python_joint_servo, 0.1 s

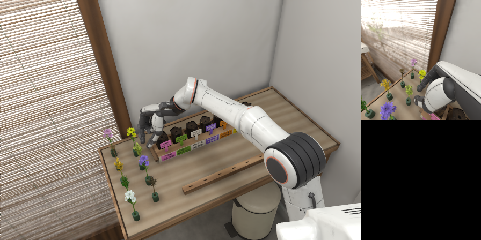R joints -11 21 84 27 59 -39, 674 297 128, -24 44 -86, 91 41 -4, 4, tips 21 48 176, 23 84 178, 9 62 106, -14 57 94, -30 56 85. Torso joints 341. Base. Camera -79 356 918, 70 -19 -68, -33 -94 -8
arm.servo_j([-0.195, 0.367, 1.464, 0.471, 1.030, -0.683])
arm.gripper.move(0.004)
arm.move_thumb(0.021, 0.048, 0.176)
arm.move_index(0.023, 0.084, 0.178)
arm.move_middle(0.009, 0.062, 0.106)
arm.move_ring(-0.014, 0.057, 0.094)
arm.move_little(-0.030, 0.056, 0.085)
torso.move(0.341)
base.move(0.000, 0.000, 0.000)

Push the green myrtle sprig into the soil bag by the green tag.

arm.servo_j([-0.218, 0.360, 1.506, 0.499, 0.981, -0.678])
arm.move_index(0.022, 0.085, 0.178)
